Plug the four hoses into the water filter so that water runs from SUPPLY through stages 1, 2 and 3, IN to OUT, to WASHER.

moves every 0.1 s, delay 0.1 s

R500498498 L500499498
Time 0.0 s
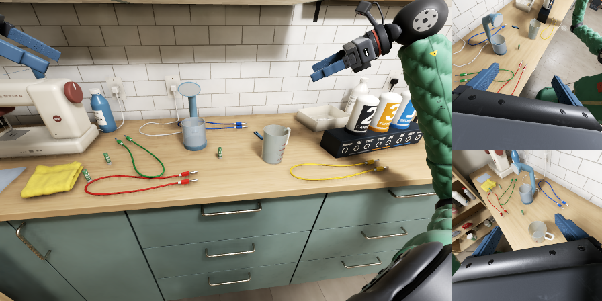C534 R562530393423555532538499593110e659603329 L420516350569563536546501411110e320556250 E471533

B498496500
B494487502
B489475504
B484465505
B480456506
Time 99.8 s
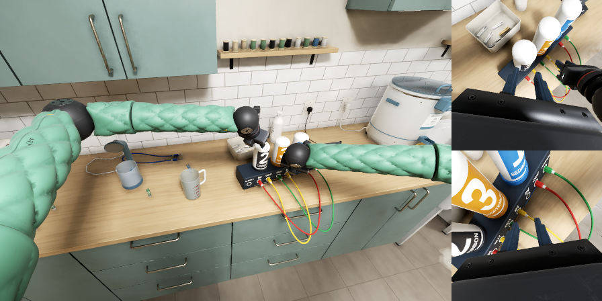C538 R578655412528582550587501451032e661567314 L534622415534581548580502440032e394563363 E506538

R472484478499519500500 L452499472499506500500
R472484478500519499500 L451500472499506500500
R471483478500519499500 L451499471499506500500
R471483479500519500500 L450498471499506500500e454496470
R472482479500519500500 L451498472499506500500
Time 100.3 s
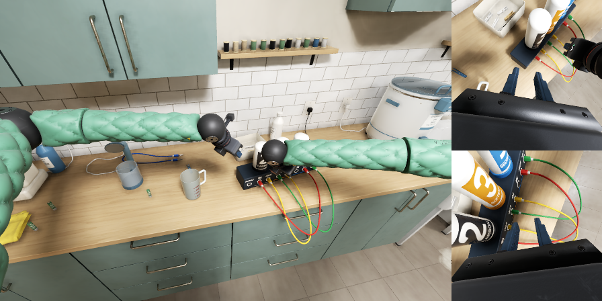C538 R564647401543582538566501425032e651569324 L509622400539581543573501432032e368563350 E506538

R473483479499519500500 L453498473499505500500
R472483479499519500500e469501523 L460498476499505501500
R474485480500517500500e470488523 L470498482500504501500
R485490487500511500500e479486516 L485499490
hold
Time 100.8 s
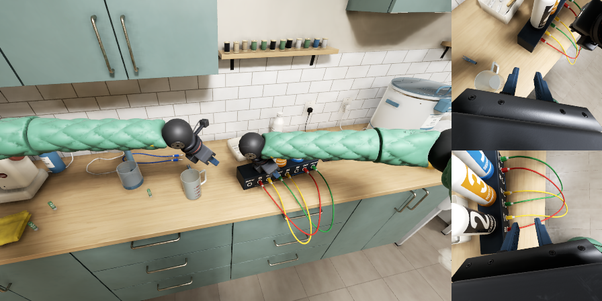C538 R551639392553582523539501408032e639568335 L489622390543582539567501426032e347561333 E506538

hold
L503499499
hold
hold
R500497498
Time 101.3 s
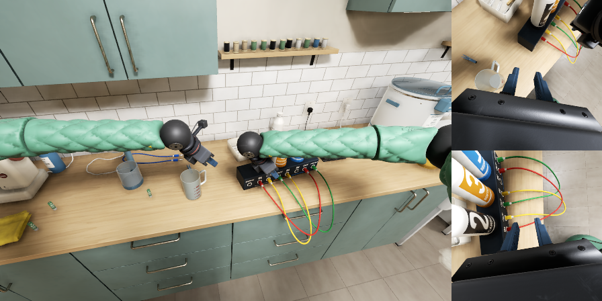C538 R550640391553582521537500407032e636566336 L488622389542582539567501426032e345561331 E506538

R501497498 L500498497
hold
L503498498
hold
hold
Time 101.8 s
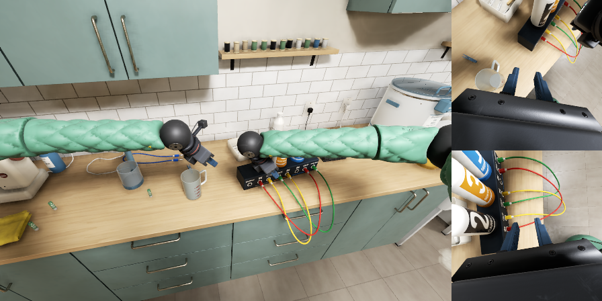C538 R551639391553582521537500407032e637566336 L489622389542582539567501426032e345561332 E506538

B501499502
B504496510
B509492521
B514487532
B518483541
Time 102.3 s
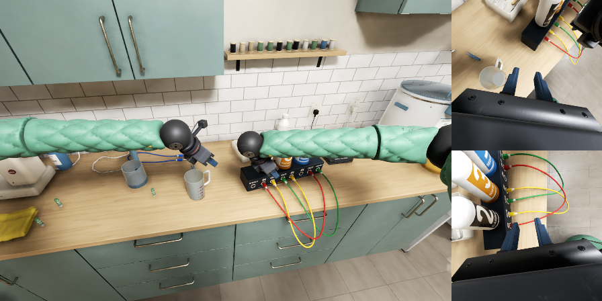C538 R551639392553582521537500407032e638566335 L489622389542582539567501426032e346561334 E506538

B522480550
B525478557
L500498498 B528476564
B530474569
B530473570
